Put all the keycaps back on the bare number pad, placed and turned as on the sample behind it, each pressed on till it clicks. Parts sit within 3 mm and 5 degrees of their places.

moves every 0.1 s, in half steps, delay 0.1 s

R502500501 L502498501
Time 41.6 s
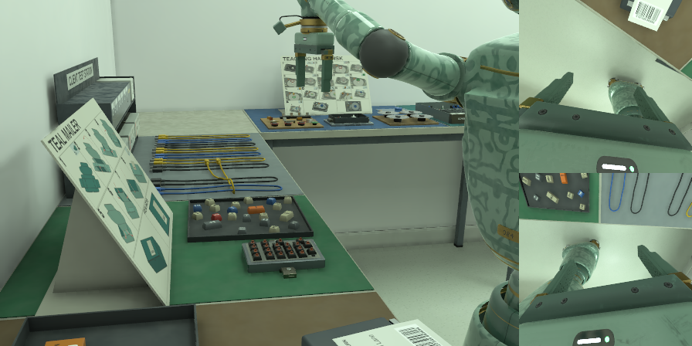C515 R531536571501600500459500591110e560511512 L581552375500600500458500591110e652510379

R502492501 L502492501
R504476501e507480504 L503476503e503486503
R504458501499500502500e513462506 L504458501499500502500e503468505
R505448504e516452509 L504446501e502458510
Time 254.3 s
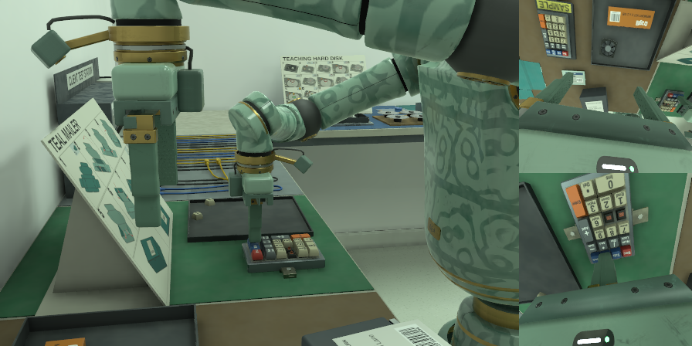C515 R497592470501600500514500401000e522548536 L475538369500600500496500600110e544497353

R503520500
R502522501
hold
R502516501
R502506501
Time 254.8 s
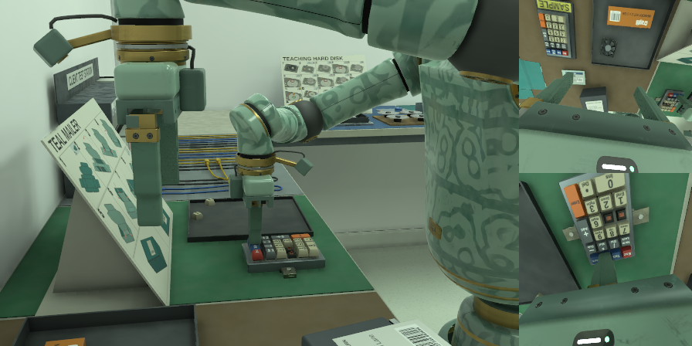C515 R497592470500600500514500401000e523548536 L475538369500600500496500600110e544497353

R502492501
R502478501e497492500
R503474500e497490500
hold
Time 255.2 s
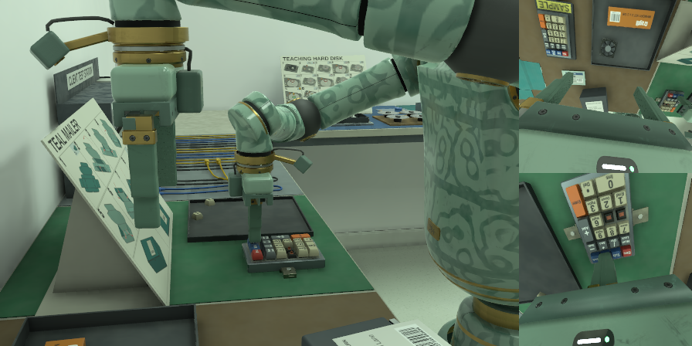C515 R497590470501600500514500401000e522547536 L475538369500600500496500600110e544497353

R500496500
hold
hold
R497490516500500500525
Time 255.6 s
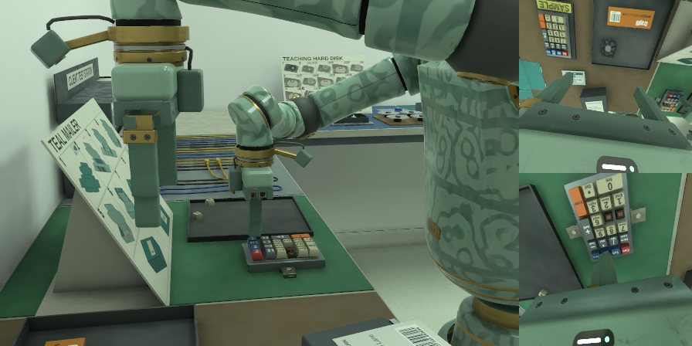C515 R497589470501600500514500401000e522546536 L475538369500600500496500600110e544497353

R489480533500502500500
R476478564499510502500
R467482588500518500500
R460488609500532500500
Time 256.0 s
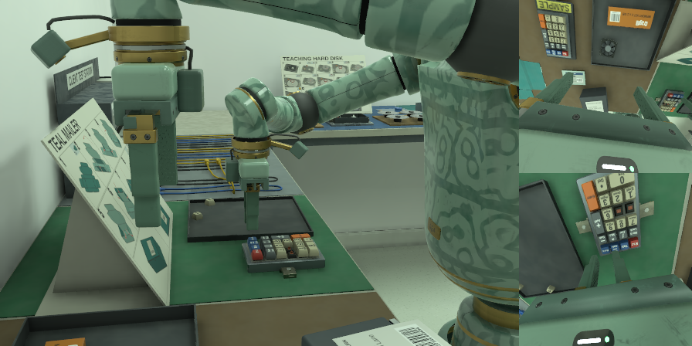C515 R495586477500600500511500401025e522544543 L475538369500600500496500600110e544497353

R458492617500542500500
R455498623500548500500e528494580
R455500623500550500500e530496572
R455506623500552500500e531496565
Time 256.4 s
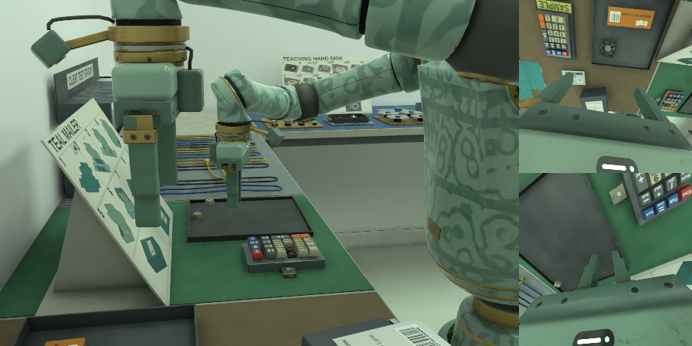C515 R486584501500600500483500402025e526541560 L475538369500600500496500600110e544497353

R456510619500552500500
R460514612500550500500
R464516599500550500500
R471518581500548500500
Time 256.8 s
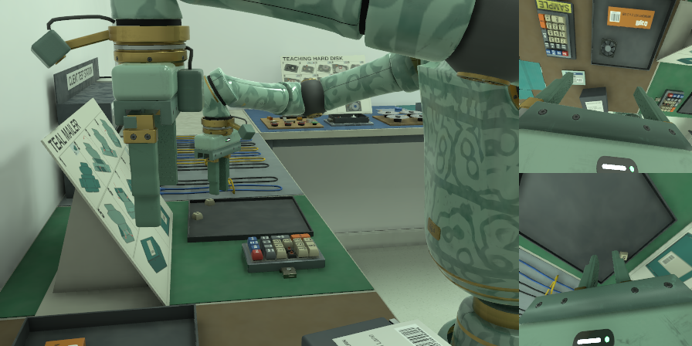C515 R477586527500600499447500415025e532540572 L475538369500600500496500600110e544497353

R476520564502542501500
R484518542502530501500
R492516525502518501500
R497512513500508500500
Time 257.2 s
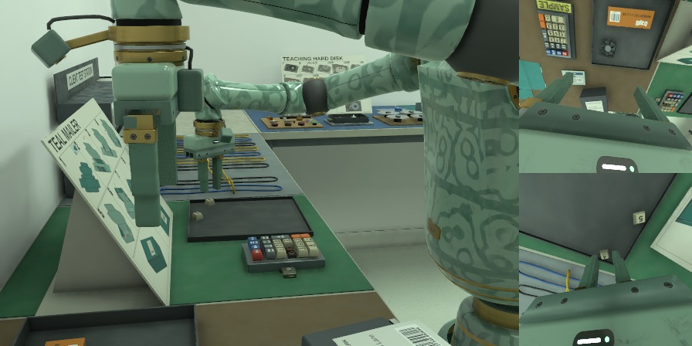C515 R472590541500600500424500435025e534540575 L475538369500600500496500600110e544497353

R499508504
R500504500
hold
hold
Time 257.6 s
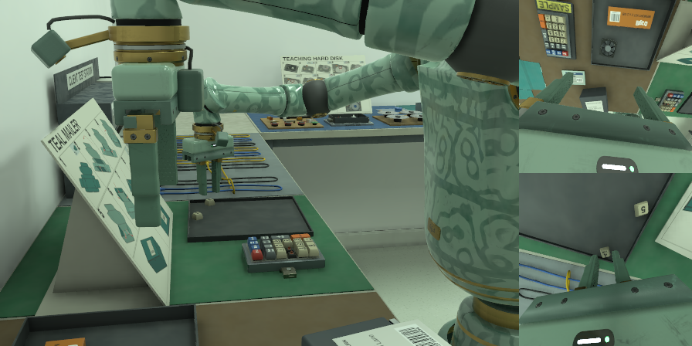C515 R471592543501600500422500438025e535541575 L475538369500600500496500600110e544497353

R502500501
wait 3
R503504500500500500475
R503510500
R502514501
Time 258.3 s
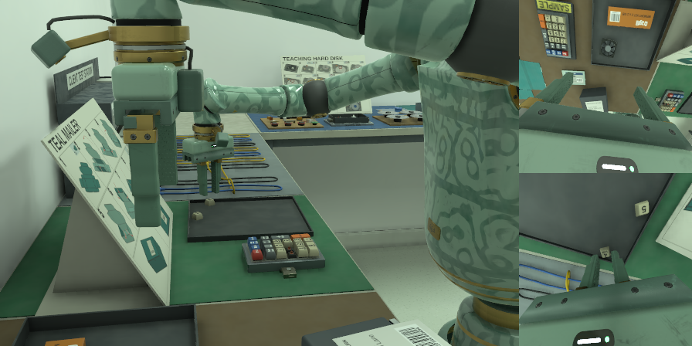C515 R471593543500600500422500437007e535541575 L475538369500600500496500600110e544497353

R500512500
R500510500
hold
R502502501
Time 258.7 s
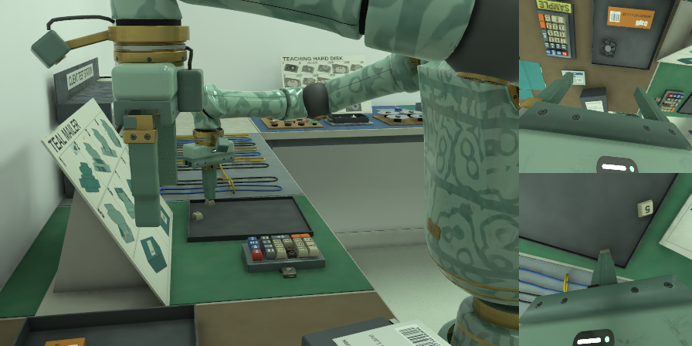C515 R471596543501600500422500437000e535543575 L475538369500600500496500600110e544497353

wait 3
R501500498
R501502498
hold
R504502495
R505504491
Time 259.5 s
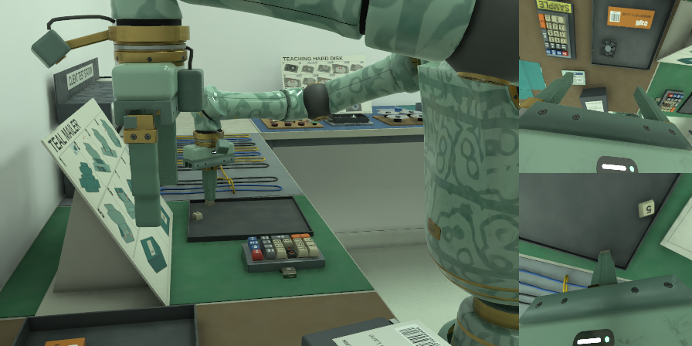C515 R471596543500600500422500437000e535543575 L475538369500600500496500600110e544497353

R508504488
R509502487
R508502488
R507504492
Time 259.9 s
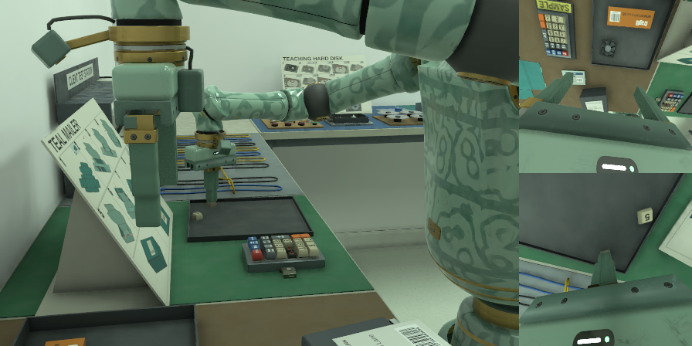C515 R472596540500600500422500437000e535543575 L475538369500600500496500600110e544497353

hold
R503502500
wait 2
R501498498
R501494498
R500492500
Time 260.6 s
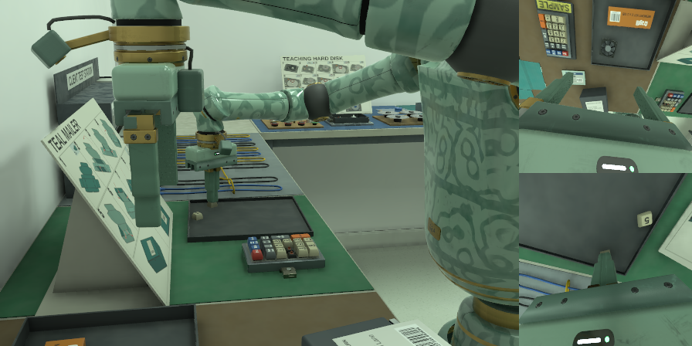C515 R473596540501600500422500438000e535543575 L475538369500600500496500600110e544497353

hold
R502498501
hold
R502498501500500500525
R500492500
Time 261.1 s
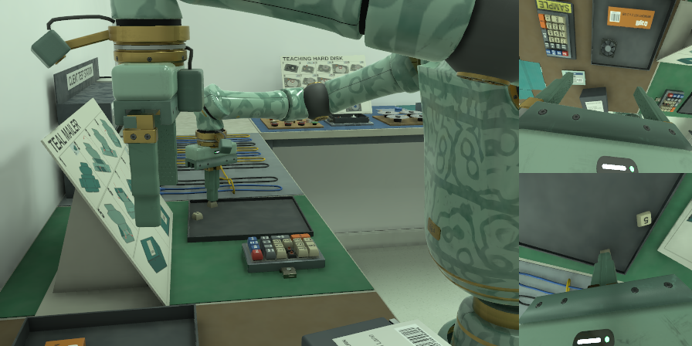C515 R473596540501600500422500437000e535543575 L475538369500600500496500600110e544497353

R501486498
R501486498
R502488501
hold
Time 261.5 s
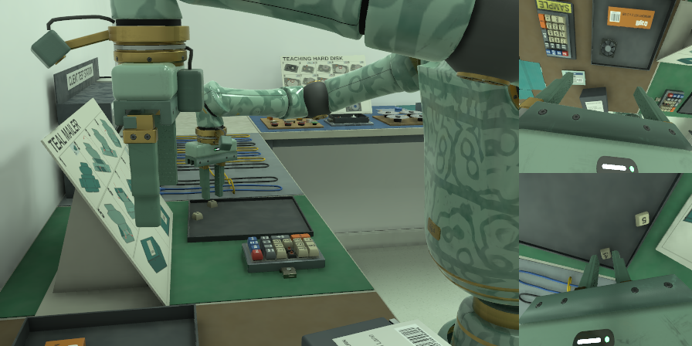C515 R473594540500600500422500437025e535542575 L475538369500600500496500600110e544497353

hold
hold
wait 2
R501508498
R501516498500502500500
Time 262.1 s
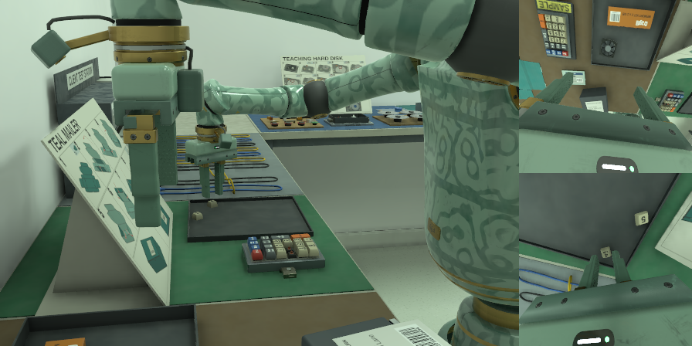C515 R473593540501600500422500437025e535542576 L475538369500600500496500600110e544497353

R500522500
R500522500
R501518498
R500510500
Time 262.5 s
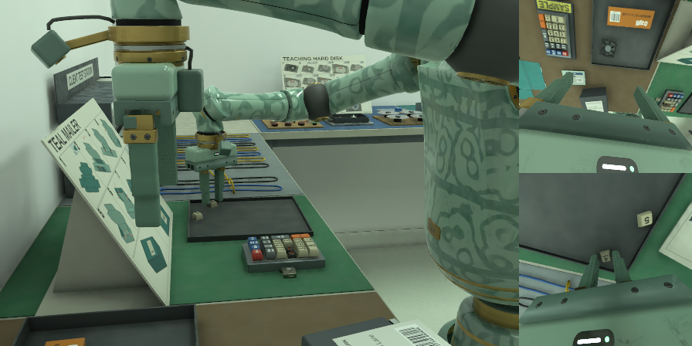C515 R473597540501600500421500438025e535544575 L475538369500600500496500600110e544497353

R500504500
hold
hold
hold
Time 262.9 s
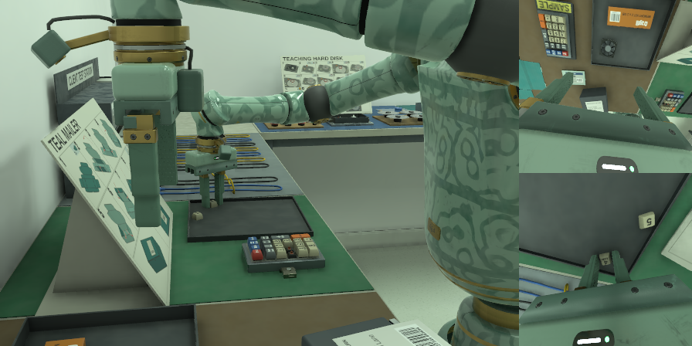C515 R473599539501600500421500438025e536544574 L475538369500600500496500600110e544497353

R502498501500500500488
hold
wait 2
R504490495502500501495
R508476488
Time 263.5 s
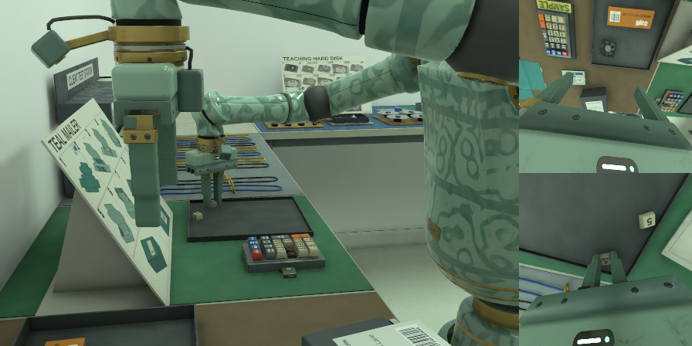C515 R473599540501600500421500438017e536544574 L475538369500600500496500600110e544497353

R518462468500494500500
R533456441498488499500
R548458415500478500500
R557464399500468500500
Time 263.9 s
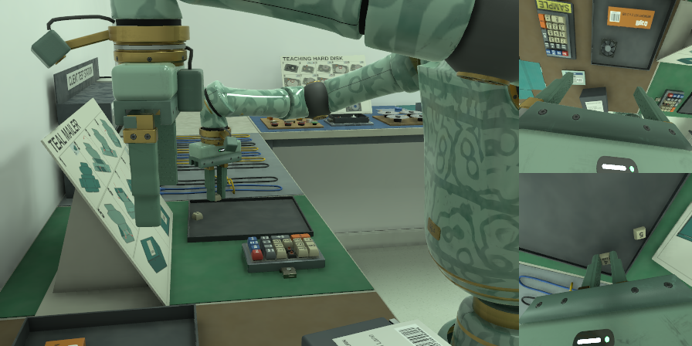C515 R475593535500600500423500436017e535542575 L475538369500600500496500600110e544497353

R561472391498460499500
R564478385500456497500
R564484385501456498500
R565488384500456500500
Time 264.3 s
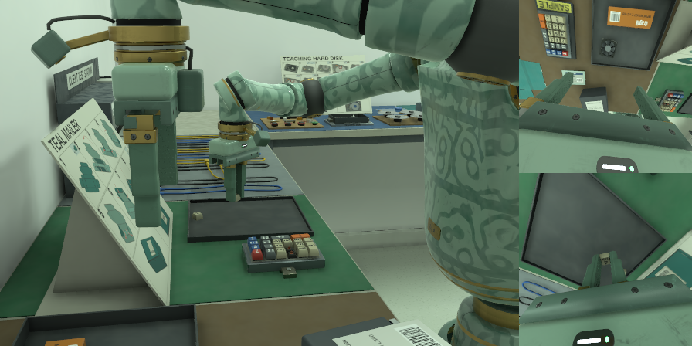C515 R489586510500600500444500417017e530540569 L475538369500600500496500600110e544497353

R564492385498456499500e471510427
R564496385498456499500e475512417
R559502394500458500500e479512415
R555506402500458500500e485514417
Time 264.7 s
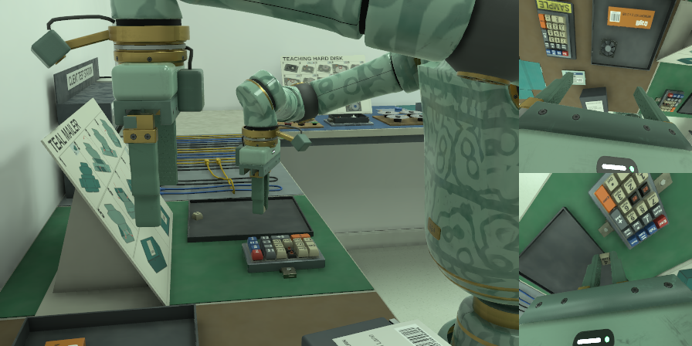C515 R502584486500600500473500404017e523541553 L475538369500600500496500600110e544497353

R546508418500458500500
R537512434500462500500
R528512450498470499500
R521512468497480500500
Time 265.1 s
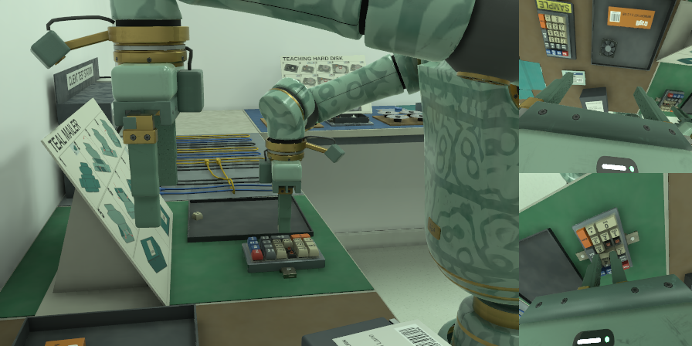C515 R511586468500600501503501400017e521544537 L475538369500600500496500600110e544497353

R510510482499488502500
R505508491
R503506497
hold
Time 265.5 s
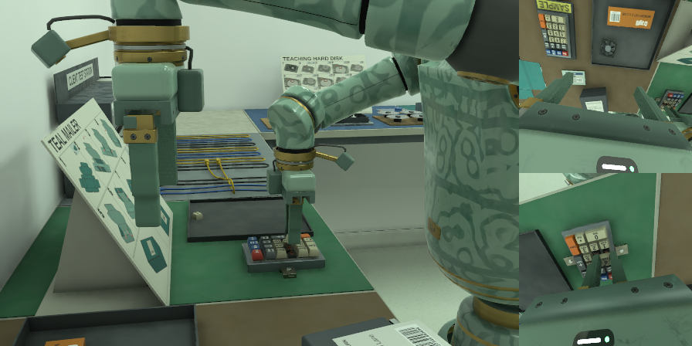C515 R514588463500600500514500401017e522547533 L475538369500600500496500600110e544497353

hold
hold
R501500498
hold
hold
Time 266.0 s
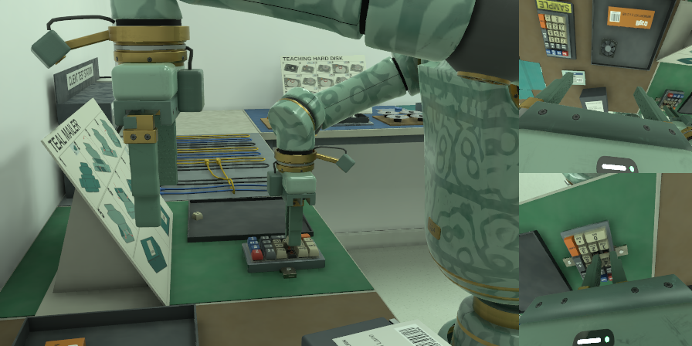C515 R514589463500600500514500401017e522547533 L475538369500600500496500600110e544497353

R502498501
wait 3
R500508500
R500516500500498500500
R502518501
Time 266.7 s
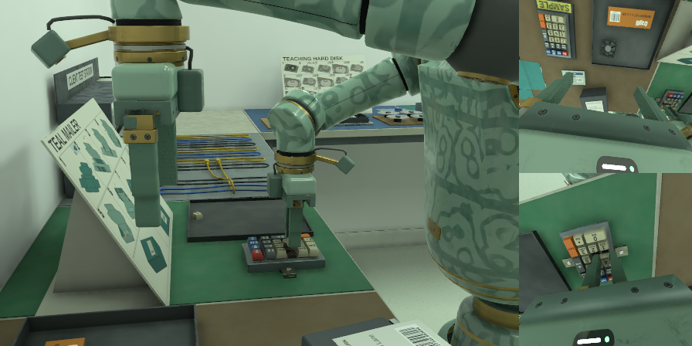C515 R514589463500600500514500401017e522547533 L475538369500600500496500600110e544497353

R500514500
R500510500
hold
hold
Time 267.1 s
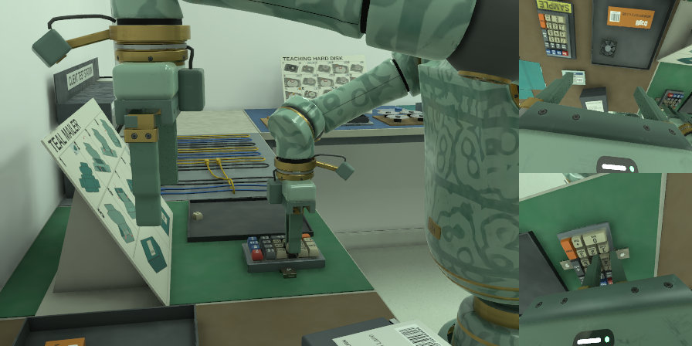C515 R514592463500600500514500401017e523549533 L475538369500600500496500600110e544497353

hold
hold
hold
hold
hold
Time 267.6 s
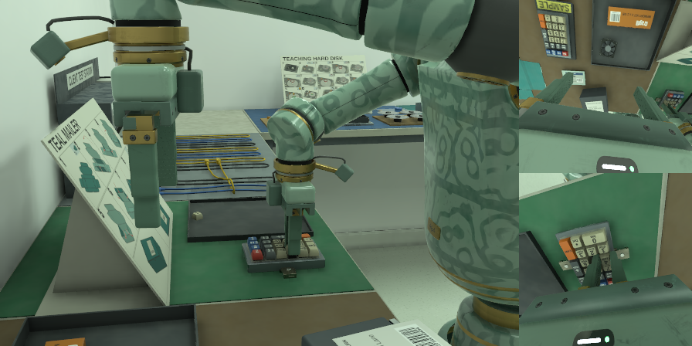C515 R514593463500600500515500401017e523550533 L475538369500600500496500600110e544497353

R503500500500500500510
R503500500500500500503
R503494500
R503486503
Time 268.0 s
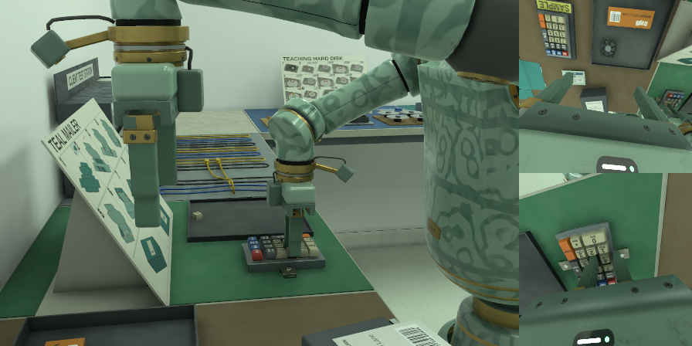C515 R514593463500600500515500401027e523550533 L475538369500600500496500600110e544497353

R502484501
Re500500497
hold
hold
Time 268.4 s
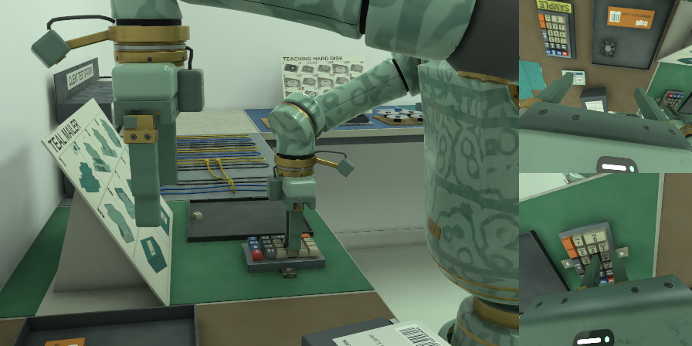C515 R514591463500600500515500401020e523549533 L475538369500600500496500600110e544497353

hold
hold
hold
R502498501500500500479
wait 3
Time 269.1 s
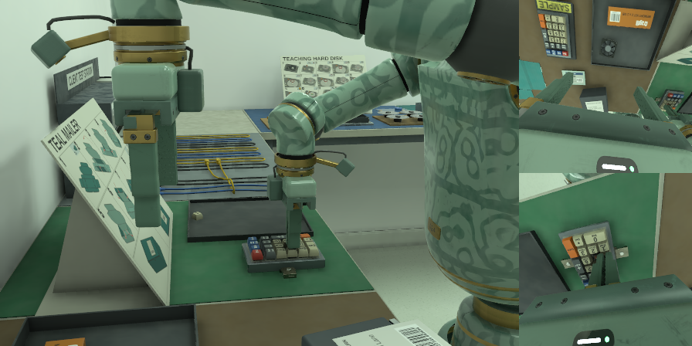C515 R514591463500600500515500401000e523549533 L475538369500600500496500600110e544497353

R500506500
R500518500
R501522498
R503520500
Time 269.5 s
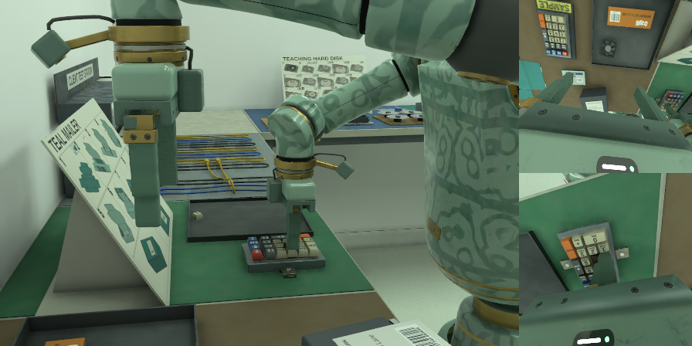C515 R514592463500600500514500401000e523550533 L475538369500600500496500600110e544497353

R502522501
hold
R502516504
R502506504
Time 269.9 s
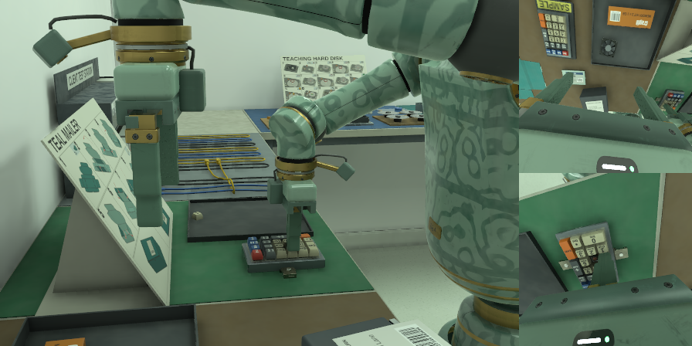C515 R514592462499600500515500401000e524551533 L475538369500600500496500600110e544497353

R502492504
R502480504
R502474501
hold
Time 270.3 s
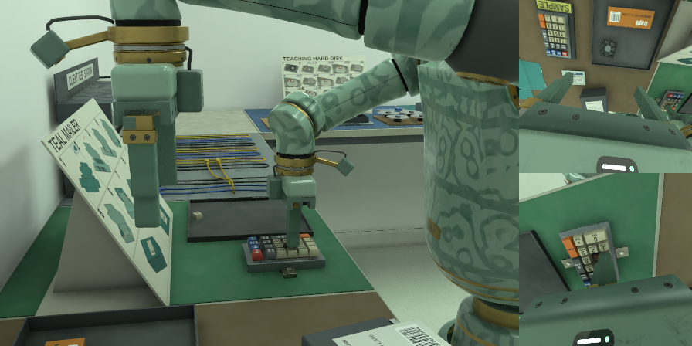C515 R514590463500600500514500401000e522549533 L475538369500600500496500600110e544497353

hold
hold
hold
R491488513500502500525
R478480528500506500500
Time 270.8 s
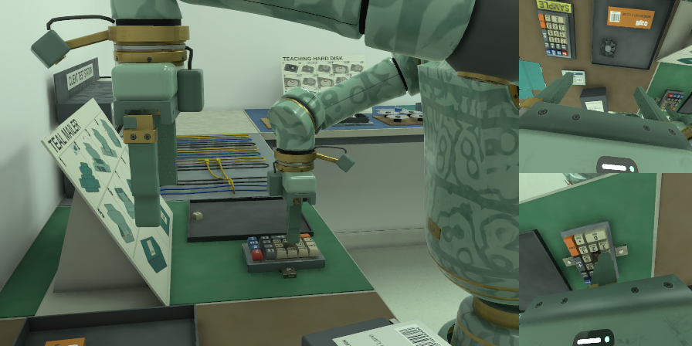C515 R514589463500600500514500401000e522547533 L475538369500600500496500600110e544497353

R461480548500520500500
R449484564500540500500e501486554
R441488573500568500500e502484561
R444494573498588499500
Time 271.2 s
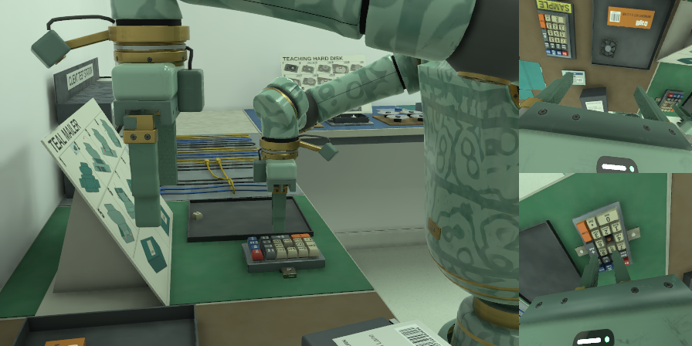C515 R506585472500600500499500400025e521543541 L475538369500600500496500600110e544497353

R441496573498602499500
R441496573500606500500
R442500572500604500500
R442502572499604502500e510484540
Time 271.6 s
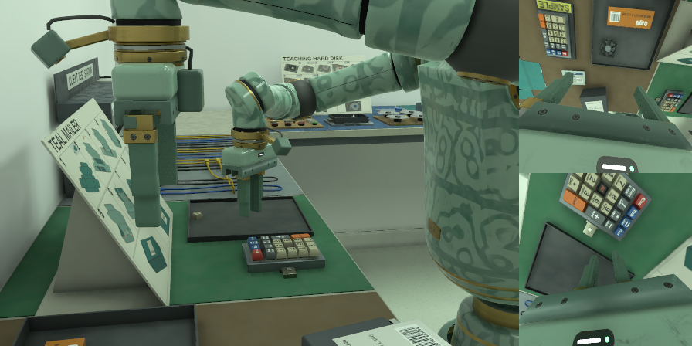C515 R495584486501600500442500419025e522538553 L475538369500600500496500600110e544497353

R442504572499606502500e509488535
R442508572500606500500e509488529
R442512572500604500500
R443514570500604500500
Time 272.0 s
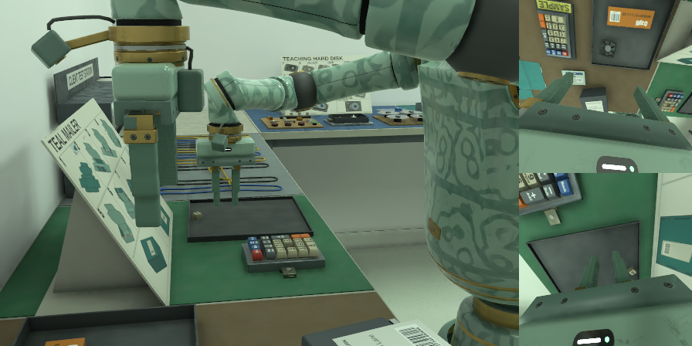C515 R481585503500600499400500493025e524535561 L475538369500600500496500600110e544497353

R449516564499598502500
R455518554500586503500
R468520539502562501500
R480518525500540500500
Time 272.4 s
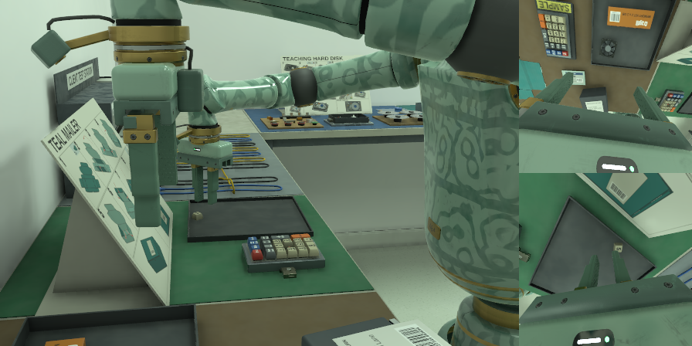C515 R471589515500600499416501554025e525533564 L475538369500600500496500600110e544497353

R492514512500518500500
R498508506
R500504500
R500502500
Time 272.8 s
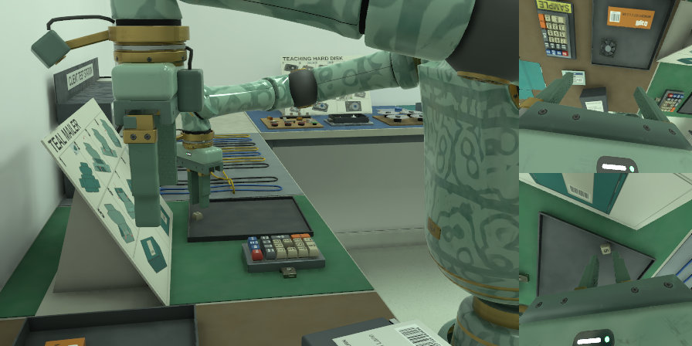C515 R467592520500600500433500574025e525534564 L475538369500600500496500600110e544497353

hold
hold
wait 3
R501508498
R501518498500502500500
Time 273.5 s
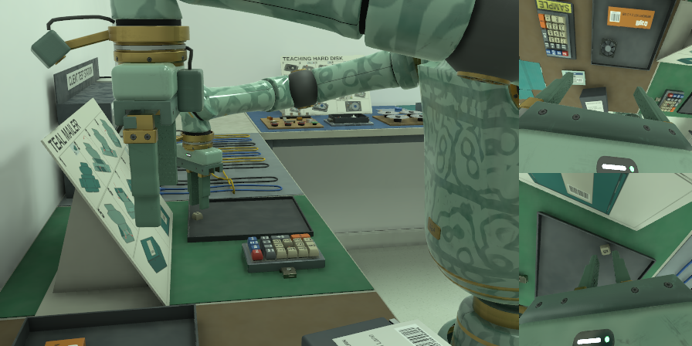C515 R467593520500600500433500574025e525534564 L475538369500600500496500600110e544497353

R503522500
R502522501
R500518500
R500512500
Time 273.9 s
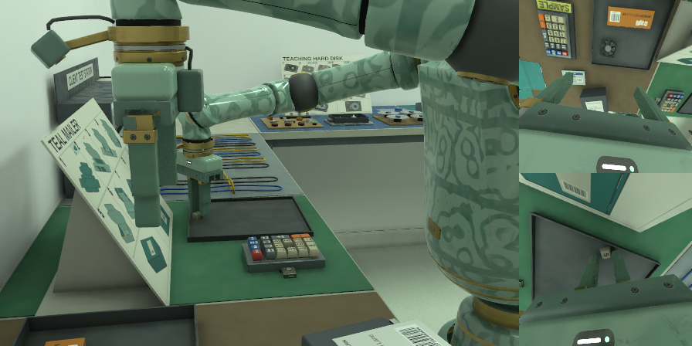C515 R468597520500600500433500574025e525536563 L475538369500600500496500600110e544497353

hold
hold
hold
R502498501499500502488
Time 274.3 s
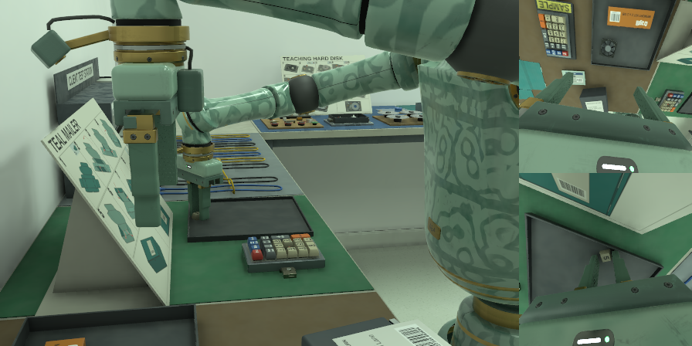C515 R467599520500600500433500574025e525537563 L475538369500600500496500600110e544497353

hold
R500500500500500500500
R501500498
R504492495
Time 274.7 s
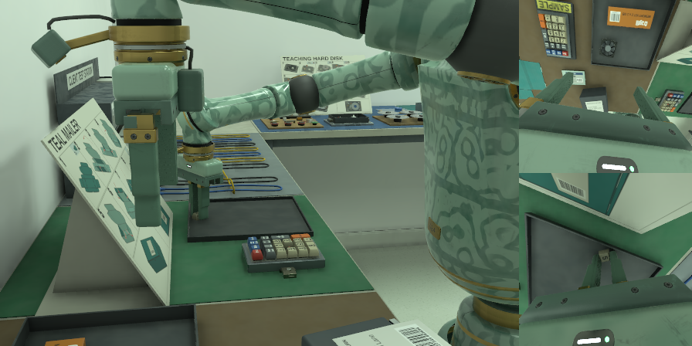C515 R467599520500600500433500574017e525537563 L475538369500600500496500600110e544497353

R509476492500500500495
R523460477500494500500
R541452456500486500500
R560454432500476500500
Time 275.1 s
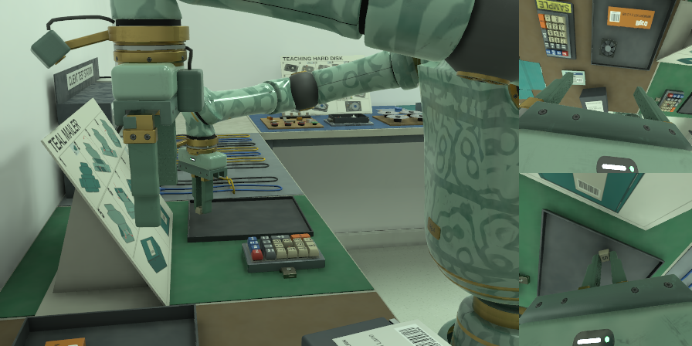C515 R471593517500600500431500572017e525535564 L475538369500600500496500600110e544497353

R573460417501464498500
R582468410501456498500
R585478407500452497500
R586486405498452499500
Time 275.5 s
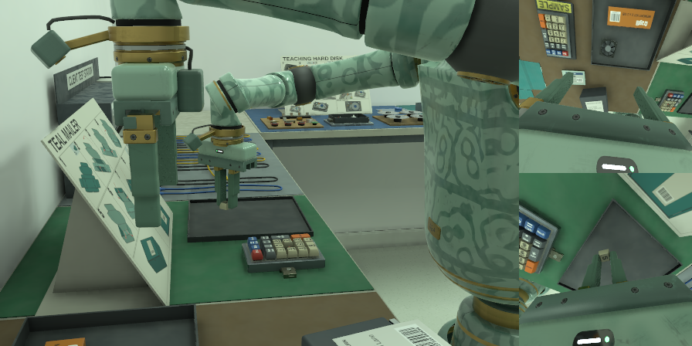C515 R486585499499600500414499551017e523532562 L475538369500600500496500600110e544497353

R585492407500452500500
R580498413500452500500
R572502422501452498500
R560508432500454497500e492522445
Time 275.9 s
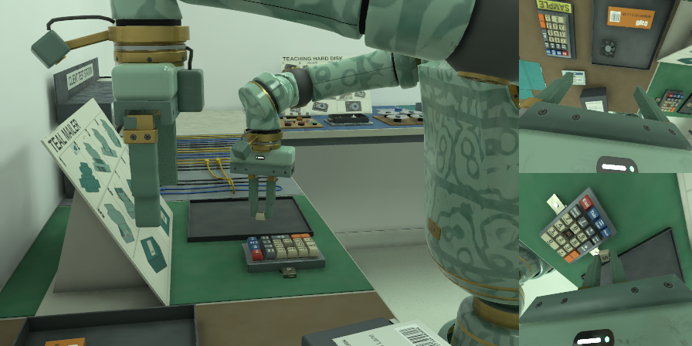C515 R503584480499600500402499518017e520532552 L475538369500600500496500600110e544497353

R548512446498458499500
R536514462500466500500
R524512476500476500500
R512510486500486500500
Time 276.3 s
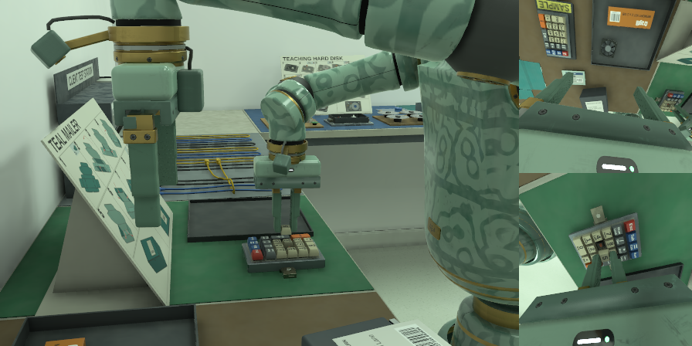C515 R512587470500600500400500490017e518536542 L475538369500600500496500600110e544497353

R505508494
R503504497
R503502500
hold
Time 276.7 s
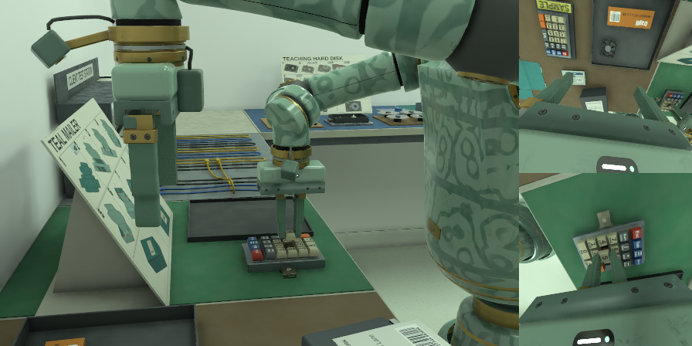C515 R513588468500600500401500486017e519538540 L475538369500600500496500600110e544497353

hold
R500500500
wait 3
R500506500
R500512500
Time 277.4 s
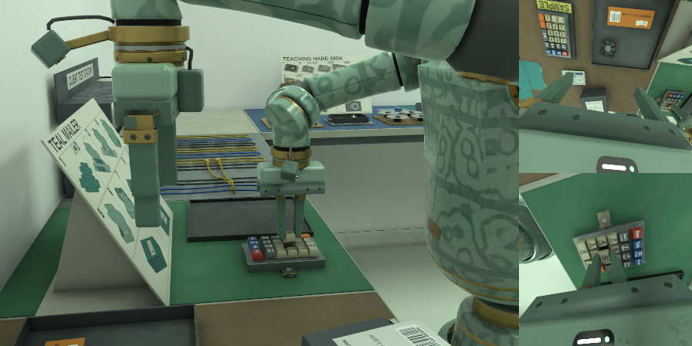C515 R513589468500600500401500486017e519538540 L475538369500600500496500600110e544497353

R500514500
R500510500
R501506498
hold
